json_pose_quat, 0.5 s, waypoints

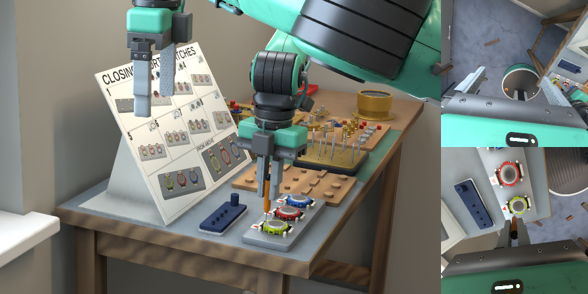R 496 -43 91, 1 0 -100, -94 34 -1, 11. L 629 218 309, 0 0 -100, 0 -100 0, 110. Base. Camera 373 1141 545, 17 -94 -30, -98 -19 4
{"right": {"position": [0.496, -0.043, 0.091], "rotation": [0.002, -0.576, 0.817, -0.003], "gripper": 0.011}, "left": {"position": [0.629, 0.218, 0.309], "rotation": [0.000, 1.000, 0.000, -0.001], "gripper": 0.110}, "base": [0.000, 0.000, 0.000]}

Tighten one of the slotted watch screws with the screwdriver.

{"right": {"position": [0.496, -0.042, 0.095], "rotation": [0.000, -0.475, 0.880, 0.000], "gripper": 0.000}, "left": {"position": [0.629, 0.218, 0.308], "rotation": [0.000, 1.000, 0.000, 0.000]}, "base": [0.001, 0.000, 0.000]}
